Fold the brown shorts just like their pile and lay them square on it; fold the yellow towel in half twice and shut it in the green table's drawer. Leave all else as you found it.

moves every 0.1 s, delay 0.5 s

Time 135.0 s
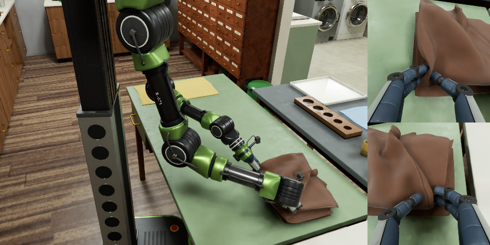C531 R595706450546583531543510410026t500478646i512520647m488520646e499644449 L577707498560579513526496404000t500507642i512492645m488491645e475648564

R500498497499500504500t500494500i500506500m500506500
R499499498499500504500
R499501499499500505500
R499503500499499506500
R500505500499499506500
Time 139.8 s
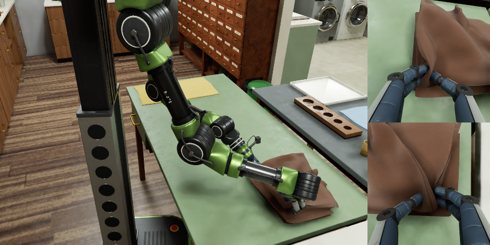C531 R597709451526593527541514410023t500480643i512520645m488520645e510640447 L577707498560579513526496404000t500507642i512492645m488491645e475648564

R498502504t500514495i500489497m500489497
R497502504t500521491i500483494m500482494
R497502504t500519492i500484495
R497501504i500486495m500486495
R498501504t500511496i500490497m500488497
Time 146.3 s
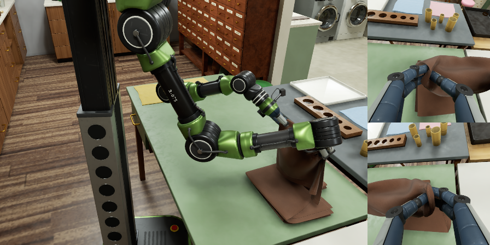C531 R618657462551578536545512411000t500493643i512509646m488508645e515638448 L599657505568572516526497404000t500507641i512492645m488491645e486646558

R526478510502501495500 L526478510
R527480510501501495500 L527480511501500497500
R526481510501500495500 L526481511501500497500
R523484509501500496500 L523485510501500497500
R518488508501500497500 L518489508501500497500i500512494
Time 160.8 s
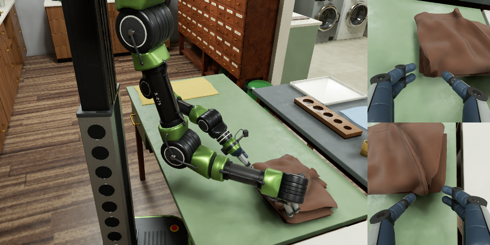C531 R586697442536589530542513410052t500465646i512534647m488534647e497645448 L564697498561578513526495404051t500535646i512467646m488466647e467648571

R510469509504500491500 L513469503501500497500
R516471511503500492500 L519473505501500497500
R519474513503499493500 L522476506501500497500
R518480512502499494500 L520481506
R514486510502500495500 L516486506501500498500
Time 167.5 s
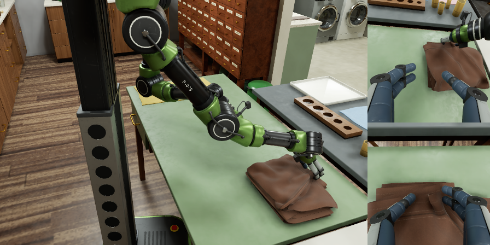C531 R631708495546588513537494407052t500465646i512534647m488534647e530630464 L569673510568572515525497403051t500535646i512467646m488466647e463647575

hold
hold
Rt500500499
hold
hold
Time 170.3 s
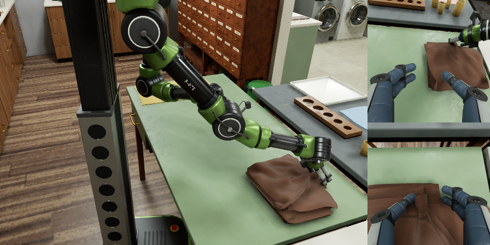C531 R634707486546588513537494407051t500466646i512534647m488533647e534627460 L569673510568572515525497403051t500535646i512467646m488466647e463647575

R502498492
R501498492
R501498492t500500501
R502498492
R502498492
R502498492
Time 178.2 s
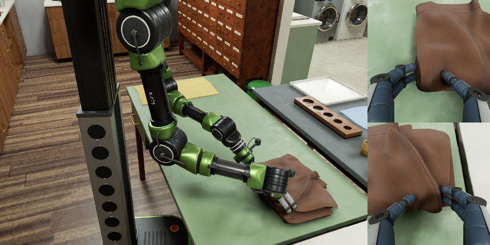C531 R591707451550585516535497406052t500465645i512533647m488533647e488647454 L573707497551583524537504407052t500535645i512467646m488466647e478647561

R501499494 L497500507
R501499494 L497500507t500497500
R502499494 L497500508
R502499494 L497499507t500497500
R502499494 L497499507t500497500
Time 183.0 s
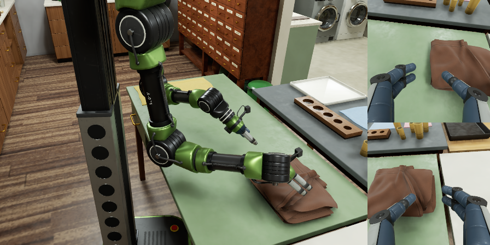C531 R594675442568570523534497406051t500466645i512534647m488533647e487647452 L567676509562573528538503408051t500535645i512467646m488466647e467648572

R514514531498499509500
R514515531498499509500
R514516530498498510500
R514517529498498510500
R514518528498498511500
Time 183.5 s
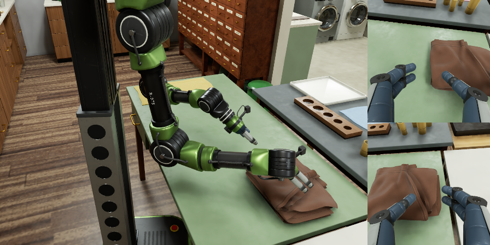C531 R598679449563574523536499407051t500466645i512534647m488533647e490646453 L567676509562573528538503408051t500535645i512467646m488466647e467648572

R513519528498499511500
R513520527498499509500
R512522526498500508500
R511524524498500507500
R510525524497500507500
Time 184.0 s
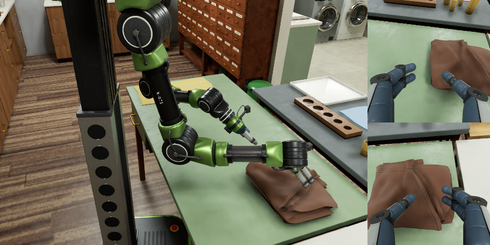C531 R604686462551583522538501407051t500466645i512534647m488533647e499645453 L567676509562573528538503408051t500535645i512467646m488466647e467648572

R508523519497500506500
R506519514497500505500
R503513508499500504500
R501506504
hold
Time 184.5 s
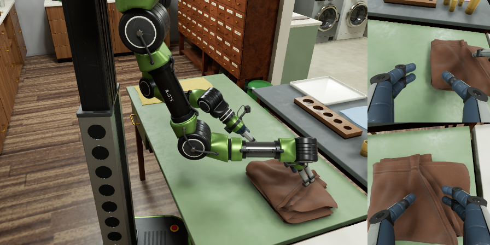C531 R611697474537591519538504408051t500466645i512534647m488533647e512640456 L567676509562573528538503408051t500535645i512467646m488466647e467648572

hold
hold
hold
hold
hold
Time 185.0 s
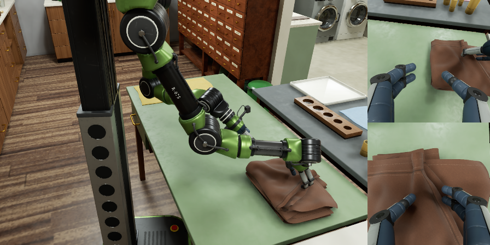C531 R613704479531594517538504408051t500466645i512534647m488533647e517638457 L567676509562573528538503408051t500535645i512467646m488466647e467648572

R499499499
hold
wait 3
R499500501
R499502501
R499503501
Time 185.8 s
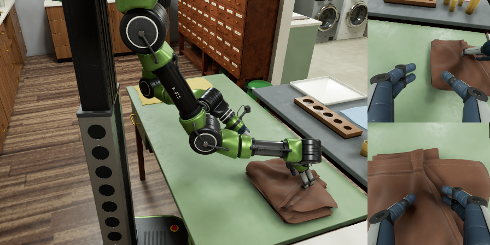C531 R613704478531594517538504408051t500466645i512534647m488533647e517638457 L567676509562573528538503408051t500535645i512467646m488466647e467648572

R499503500
R499503500
R499503500
R499503501
R499503501
hold
R499501500
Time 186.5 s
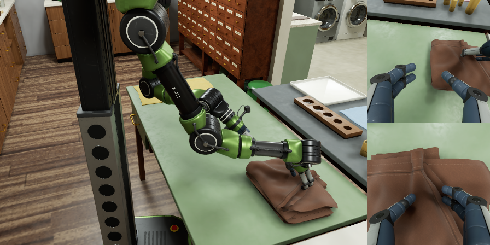C531 R613705478531594517538504408051t500466645i512534647m488533647e517638457 L567676509562573528538503408051t500535645i512467646m488466647e467648572

R499501500
R499501500
R499502500
hold
R499502500m500501500
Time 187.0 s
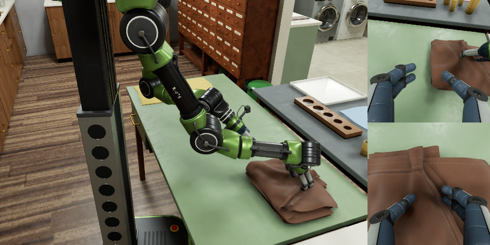C531 R613707478531594517538504408051t500466645i512534647m488533647e518637457 L567676509562573528538503408051t500535645i512467646m488466647e467648572

hold
R499502501
R499502501
R499502501
R499499500
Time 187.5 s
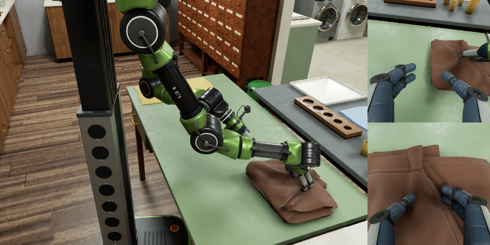C531 R613707478531594517538504408051t500466645i512534647m488533647e518637457 L567676509562573528538503408051t500535645i512467646m488466647e467648572

hold
Rm500502501
hold
hold
hold
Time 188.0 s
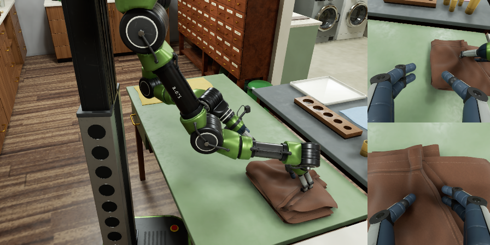C531 R613708478531594516538504408051t500465645i512534647m488533646e518637457 L567676509562573528538503408051t500535645i512467646m488466647e467648572

hold
R499501501498500499500
R499502501497500499500
R499503501496500499500
R499502501495500498500
R499502501495500498500
R499501500496500498500t500500501m500503501
R499501500497500499500
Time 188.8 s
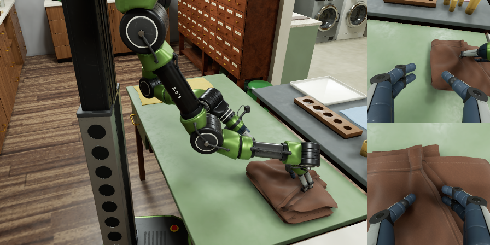C531 R613708478531594516538503408051t500465645i512534647m488533647e518637457 L567676509562573528538503408051t500535645i512467646m488466647e467648572

hold
Rm500502500
hold
R500501499
R500501498
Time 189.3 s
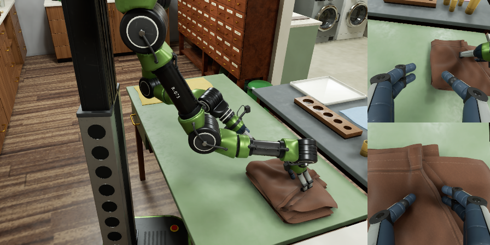C531 R613708479533594510538496408051t500465645i512534647m488533647e516638458 L567676509562573528538503408051t500535645i512467646m488466647e467648572

R501501497
R501501496
R502501495
R502501495t500501499
R502501494t500502499
R502501494
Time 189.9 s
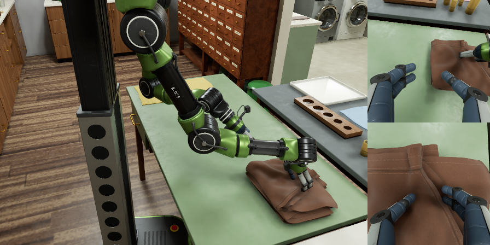C531 R613708478534594509538495408052t500465646i512534647m488534647e516638458 L567676509562573528538503408051t500535645i512467646m488466647e467648572

R502501494t500502500i500499500m500501500
R502501494t500504500i500496500m500497500
R502501494t500507499i500495499m500496499
R502501494m500497500
R502501495
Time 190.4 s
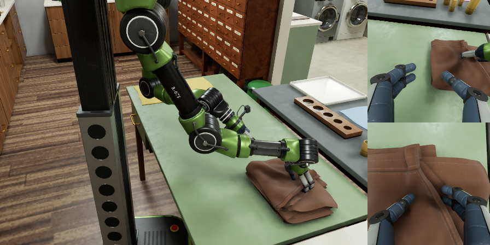C531 R614708477534594509538495408053t500463645i512534647m488534647e517638458 L567676509562573528538503408051t500535645i512467646m488466647e467648572

R501501495t500503500i500498500m500500501
R501501496t500502501
Rt500501501m500502501
R500501498
R500501498
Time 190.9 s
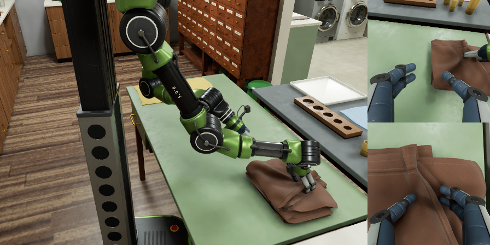C531 R615708475534594509538495408044t500468645i512529646m488527645e518637457 L567676509562573528538503408051t500535645i512467646m488466647e467648572

Ri500501501
hold
Rt500502500
hold
R499499500500500500500
R500495499t500501500i500501500m500504501
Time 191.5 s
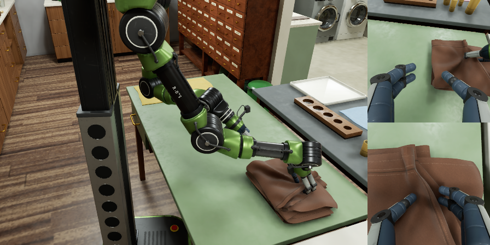C531 R615708474534594509538495408043t500467646i512528646m488525646e519637457 L567676509562573528538503408051t500535645i512467646m488466647e467648572

R499490498t500499500i500503500m500507501
R498483496500500496500i500504500m500508501
R495477495502500493500
R491474492503500491500t500499500m500505500
R488473489504500491500m500502500
R487475487503500491500
R486476487503500491500
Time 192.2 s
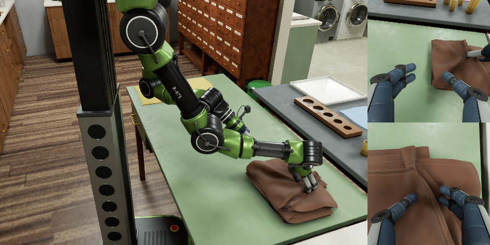C531 R615706473533594509538495408046t500467646i512530647m488528646e518637457 L567676509562573528538503408051t500535645i512467646m488466647e467648572

R486477486503500492500
R485476486504500492500
R485477486504500491500
R483477486503500491500
R483478486503500491500
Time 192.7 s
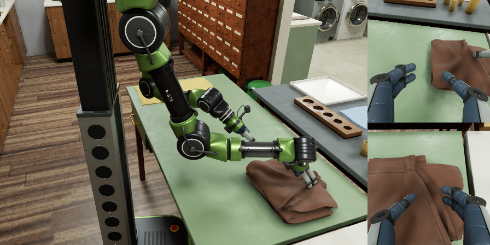C531 R611696469545588513537494407051t500466646i512533647m488534647e508642455 L567676509562573528538503408051t500535645i512467646m488466647e467648572

R482479485503500492500
R482480485503500492500
R482480485503500493500
R481480485503500493500
R482480485503500493500
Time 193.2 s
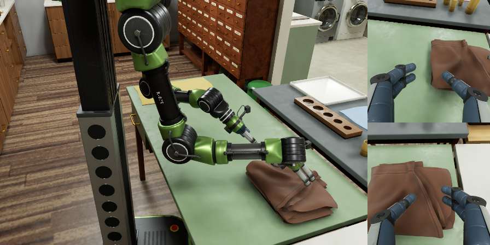C531 R605685462557580518537494407051t500466646i512533647m488534647e495646454 L567676509562573528538503408051t500535645i512467646m488466647e467648572

R484483488502500494500
R487487491501500496500
R492492495501500497500
hold
hold
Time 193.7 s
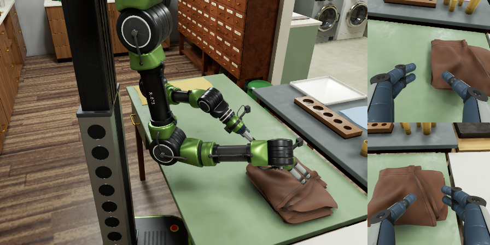C531 R598677456565573521536495407051t500466646i512533647m488534647e488647455 L567676509562573528538503408051t500535645i512467646m488466647e467648572

hold
hold
B501502504
B502506512
B503511521
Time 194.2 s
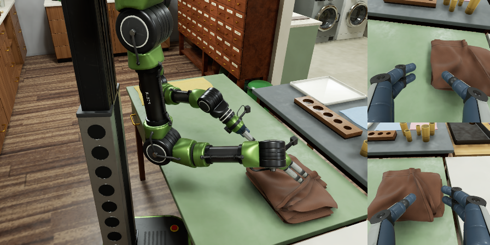C531 R594673453569569523536495407051t500466646i512533647m488534647e483647455 L567676509562573528538503408051t500535645i512467646m488466647e467648572

B505515529
B506519537
B507523545
B508526552
B509530558
B509533564
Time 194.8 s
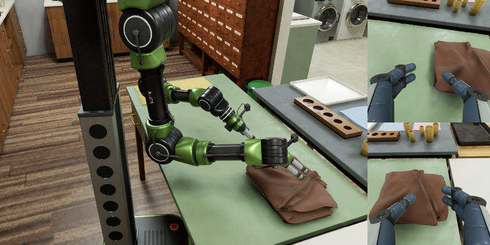C531 R597673462568569526540495409051t500466646i512533647m488534647e487647462 L568676517561573531542504409051t500535645i512467646m488466647e464648577

B510536569
B511538574
B511539578
B511541580
B511542582
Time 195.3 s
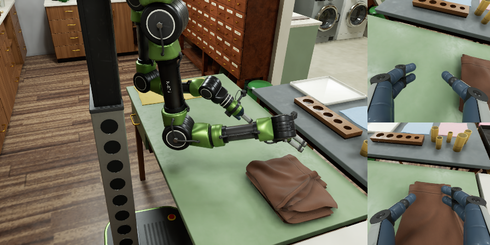C531 R607673499562569536555495416051t500466646i512533647m488534647e497647479 L568676549555573541557503418051t500535645i512467646m488466647e457648589

B511542582
B511542582
B511542582
B511541580
B511539577
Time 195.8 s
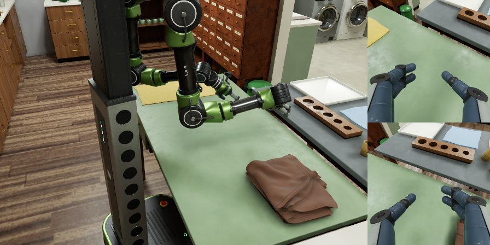C531 R608673565550569552576495435051t500466646i512533647m488534647e508647514 L557676601541573554577503437051t500535645i512467646m488466647e439648609

B511537573
B510535569
B509533563
B508529557
B508526551
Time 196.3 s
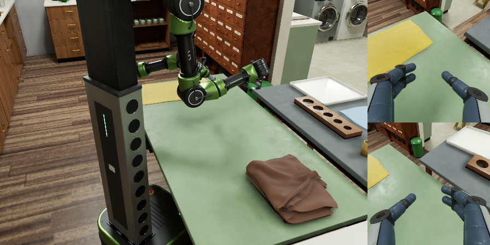C531 R587673633532569565592495461051t500466646i512533647m488534647e508647555 L528676652523573564593503463051t500535645i512467646m488466647e413648623

B507522544
B506518535
B504514527
B503510519
B502505511
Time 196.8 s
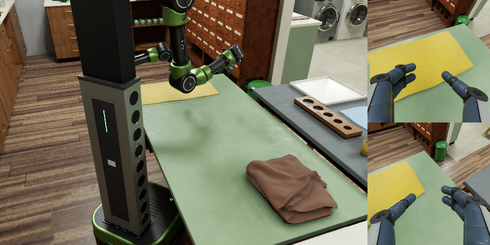C531 R556673682515569571599494485051t500466646i512533647m488534647e499647586 L494676686506573568599503487051t500535645i512467646m488466647e390648629

hold
hold
hold
hold
hold
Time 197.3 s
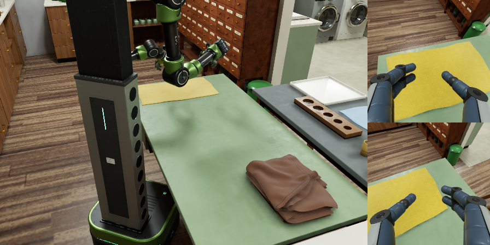C531 R536673703506569572600494498051t500466646i512533647m488534647e491647601 L474676699498573568600503500051t500535645i512467646m488466647e378648630

hold
R499500500499501500500 L497497503502502502500
R500501500499502501500 L496495506505504506500
R501502500497504501500 L495492510509507510500
R501502500497506502500i500501500 L494489513512509513500
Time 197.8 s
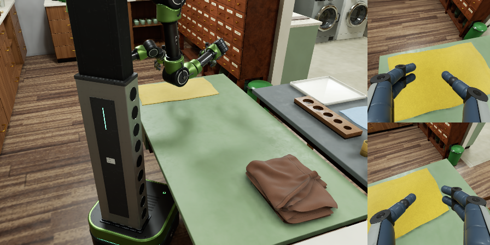C531 R536673703505569572600495498051t500466646i512533647m488534647e491647602 L473676699497573568600503500051t500535645i512467646m488466647e377648630

R501503501496506502500 L493488515514511514500
R501504501496506502500 L493488515514511515500
R501504501496506502500 L493488514514512516500
R501504501496507502500t500499500i500501500 L494488513514512516500t500501500i500499500m500499500
R502504501496507502500 L495488512513512516500
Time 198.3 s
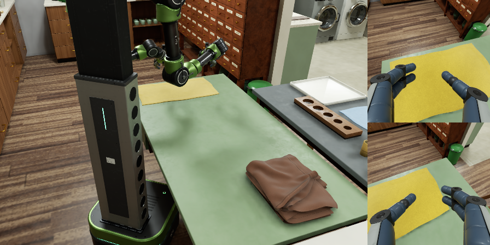C531 R536673704506570571600495496051t500466646i512533647m488534647e491647602 L472675701496569572600509497051t500535645i512467646m488466647e378648630

R502505502495506502500 L497488512513511516500
R502505502495506502500 L498488512513511516500
R502506502496506503500m500501500 L499489511513512517500
R502505502496507503500 L500489510512512517500
R502505502496507503500 L500490508512512517500
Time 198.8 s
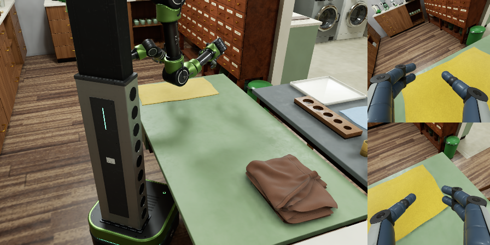C531 R537675704510575566599498487051t500466646i512534647m488534647e491647602 L470669708496552585593533484051t500535645i512467646m488466647e377648630

R502505503496506502500 L501490507511512517500
R502506503496506502500t500499500i500501500 L502491507511512517500t500501500i500499500m500499500
R502506503496506502500 L503491507511512517500
R501505502496506503500 L503492506511512517500
R501505502496507503500 L504493505511512517500
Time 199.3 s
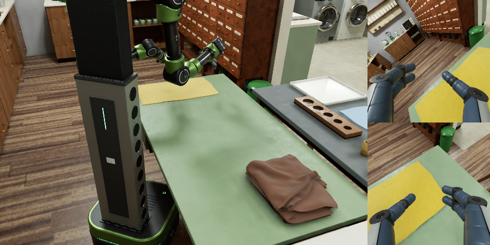C531 R538678705513579559597501477052t500465646i512534647m488534647e492647604 L469664714501534594578559478052t500535645i512466646m488466647e377648630

R501505503496507503500m500501500 L504495504510512517500
R502505503496506502500 L504497503510513517500
R502505503496506502500 L505497502509513518500
R502505503496506503500 L505498501509513518500
R501505503496507503500t500499500i500501500 L506498500509513518500t500501500i500499500m500499500
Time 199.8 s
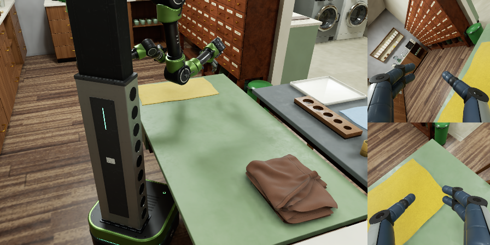C531 R539681707515584552594503467054t500464645i512535647m488535647e494647606 L471660718513518597553582478054t500536645i512465646m488465647e377648630

R501505504496507503500 L505499500508513518500
R501505504497507502500 L505500500508513518500
R501505504497506502500 L505500500508513518500
R501505504497506503500m500501500 L505501499508513518500
R501505504496506503500 L505503498507513518500
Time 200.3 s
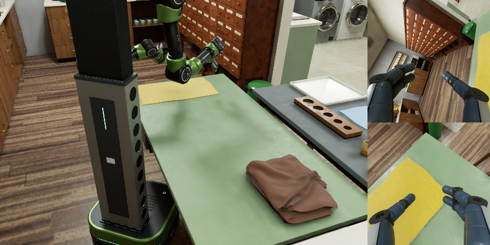C531 R540683708517587546591504459054t500464645i512535647m488535647e495647608 L474659719527510596528594482054t500536645i512465646m488465647e377648630

R501505504496506503500 L505505498506514518500
R500505504496507503500 L504507497506514518500
R500504505497507503500t500499500i500501500 L503508496506514518500t500501500i500499500m500499500
R500504504497507502500 L502509495506513518500
R500504504497506502500 L501510495506514518500
